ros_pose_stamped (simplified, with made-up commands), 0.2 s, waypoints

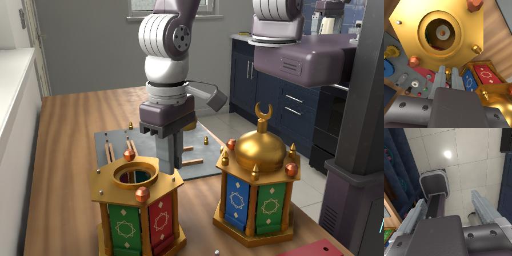R 329 -248 328, 0 0 -100, 0 -100 0, 94. L -131 537 185, -1 0 -100, 55 -83 0, 14. Base. Camera -602 691 464, 85 -36 -39, -39 -92 0
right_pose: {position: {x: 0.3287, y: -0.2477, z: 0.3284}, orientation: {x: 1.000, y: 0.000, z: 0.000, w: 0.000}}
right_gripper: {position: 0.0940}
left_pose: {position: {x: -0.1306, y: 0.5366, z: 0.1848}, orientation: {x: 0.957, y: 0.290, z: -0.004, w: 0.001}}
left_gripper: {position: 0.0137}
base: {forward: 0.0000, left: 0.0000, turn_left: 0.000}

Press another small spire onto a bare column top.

right_pose: {position: {x: 0.3287, y: -0.2476, z: 0.3285}, orientation: {x: 1.000, y: 0.000, z: 0.000, w: 0.000}}
left_pose: {position: {x: -0.1313, y: 0.5356, z: 0.1829}, orientation: {x: 0.957, y: 0.289, z: -0.004, w: 0.001}}
left_gripper: {position: 0.0004}
base: {forward: 0.0000, left: -0.0001, turn_left: 0.000}
